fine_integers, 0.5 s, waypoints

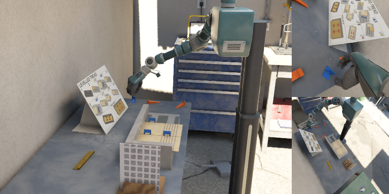R 519 -459 65, 23 -24 -94, 74 67 1, 34, tips 15 22 124, 24 72 125, 6 71 125, -10 40 66, -22 40 59. Base. Camera 438 1825 809, 0 -95 -32, -100 0 1
51874,-45935,6450,11546,25804,-1796,3428,1498,2206,12412,2388,7160,12484,627,7108,12534,-983,4041,6567,-2153,3956,5907,0,0,0

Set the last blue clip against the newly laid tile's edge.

51881,-46000,5477,11415,25843,-1930,2546,1498,2706,12412,2388,6860,12484,627,6608,12534,-984,4018,6506,-2125,3944,5833,-10,9,0
